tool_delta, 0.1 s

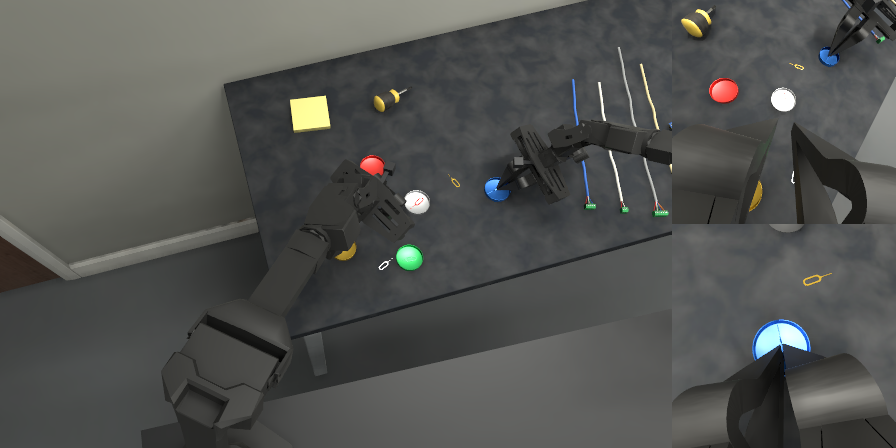R 316 991 501, -51 86 -6, -41 -18 90, 1. L 89 878 419, 43 82 38, 66 0 -75, 14. Camera 1804, -1 92 39, 100 1 0

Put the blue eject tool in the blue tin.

R501502500499500500514 L500500500500500500500
